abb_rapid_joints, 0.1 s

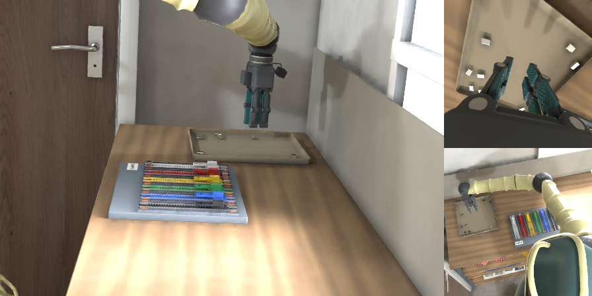R joints 70 34 93 75 76 78 -118, 863 -188 82, -1 0 -100, -34 -94 0, 30. Torso joints 831. Base. Camera -390 -1676 509, 59 77 -26, 80 -59 6
MoveAbsJ [70.0,33.5,92.7,75.0,76.2,78.0,-117.7], vmax, fine, tool0;
g_MoveTo 30.2;
Set_torso [831.0];
Set_base [0.0,0.0,0.0];

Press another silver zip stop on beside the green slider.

MoveAbsJ [70.6,26.4,92.4,65.3,76.5,76.8,-121.6], vmax, fine, tool0;
Set_base [-0.1,0.0,0.0];
